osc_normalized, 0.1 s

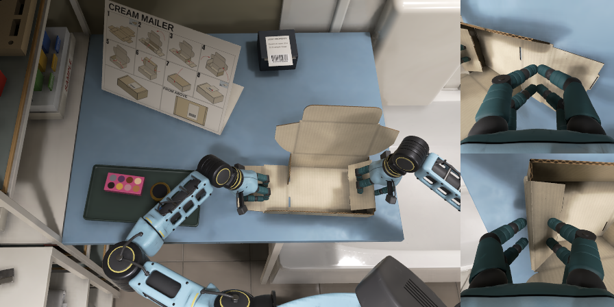R 469 -125 923, 0 19 -98, -1 98 19, 31, tips 19 -23 131, 19 23 131, -19 23 131, -19 -24 131. L 442 172 905, 7 -59 -81, -9 80 -59, 0, tips 19 7 131, 19 -6 131, -19 -7 130, -19 5 131. Base. Camera -14 242 2159, 41 2 -91, 5 -100 0

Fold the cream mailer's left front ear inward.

[0.000, 0.000, 0.000, 0.000, 0.000, 0.000, 0.49, 0.000, 0.000, 0.000, 0.000, 0.000, 0.000, 0.000, 0.000, 0.000, 0.000, 0.000, 0.000, -0.138, 0.018, -0.001, 0.005, 0.001, -0.013, 0.99, 0.000, 0.000, 0.000, 0.000, 0.000, 0.000, 0.000, 0.000, 0.000, 0.000, 0.000, 0.000, 0.000, 0.000, 0.000]
